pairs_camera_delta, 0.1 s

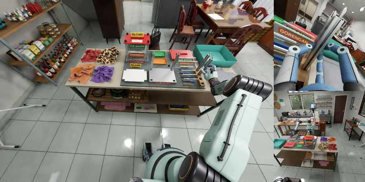R 617 -215 815, 5 -84 55, 100 4 -3, 22, tips 0 -21 147, 15 10 145, -15 10 145. Base. Camera 1507, 0 -55 -84

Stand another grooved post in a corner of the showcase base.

position x=+1 y=-10 z=-15 grip=-15 thumb thumb_x=+0 thumb_y=+10 thumb_z=-4 index index_x=-3 index_y=-7 index_z=-2 middle middle_x=+2 middle_y=-7 middle_z=-2 | base forward=+0 left=+0 turn_left=+0.0
